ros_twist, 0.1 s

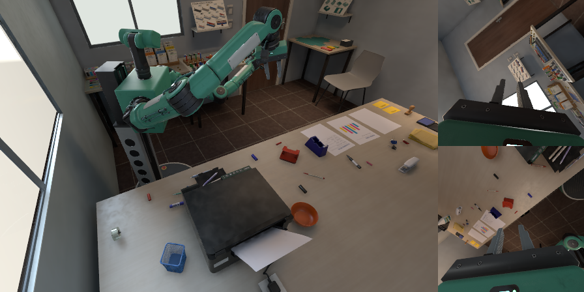R 691 -248 596, 28 17 -94, -95 18 -25, 33. L 701 646 394, 0 100 -1, -70 -1 -71, 26. Base. Camera 495 -1055 927, -3 75 -67, 100 2 -2

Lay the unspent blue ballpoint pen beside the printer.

right_twist: {linear: {x: 0.021, y: -0.279, z: 0.012}, angular: {x: 0.14, y: -0.12, z: -0.43}}
right_gripper: {position: 0.033}
left_twist: {linear: {x: 0.132, y: -0.152, z: -0.128}, angular: {x: 1.05, y: 0.69, z: -0.56}}
left_gripper: {position: 0.026}
cmd_vel: {linear: {x: 0.000, y: 0.000}, angular: {z: 0.00}}
